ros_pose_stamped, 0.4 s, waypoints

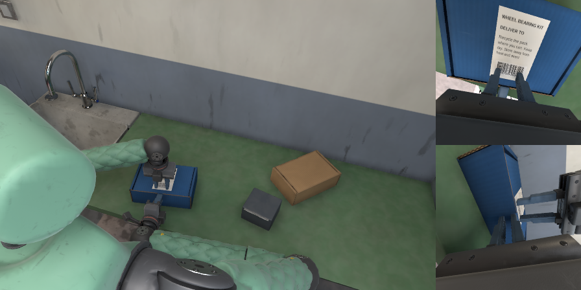R 579 59 64, 96 15 -24, 23 3 97, 12. L 625 66 90, 2 0 -100, 16 -99 0, 32. Base. Camera -113 -320 1111, 70 16 -70, 27 -96 4
right_pose: {position: {x: 0.5788, y: 0.0591, z: 0.0638}, orientation: {x: 0.512, y: 0.596, z: 0.470, w: 0.401}}
right_gripper: {position: 0.0123}
left_pose: {position: {x: 0.6254, y: 0.0663, z: 0.0898}, orientation: {x: -0.997, y: -0.081, z: -0.010, w: 0.001}}
left_gripper: {position: 0.0322}
base: {forward: 0.0000, left: 0.0000, turn_left: 0.000}

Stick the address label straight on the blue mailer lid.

right_pose: {position: {x: 0.5649, y: 0.0344, z: 0.0838}, orientation: {x: 0.512, y: 0.597, z: 0.469, w: 0.402}}
right_gripper: {position: 0.0596}
left_pose: {position: {x: 0.6323, y: 0.0787, z: 0.1398}, orientation: {x: -0.997, y: -0.080, z: -0.002, w: 0.001}}
left_gripper: {position: 0.0603}
